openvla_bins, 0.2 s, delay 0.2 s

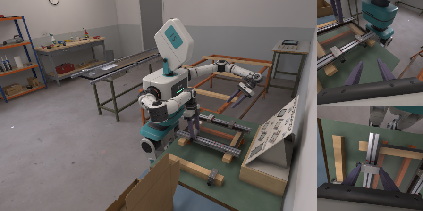R 227 166 1243, 19 91 37, 57 -41 71, 67. L 538 -13 1486, -64 71 29, -30 -58 76, 56. Base. Camera 880, -5 -88 -47

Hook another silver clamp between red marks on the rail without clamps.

128 131 130 128 128 128 163 128 128 128 128 128 128 111 128 128 128
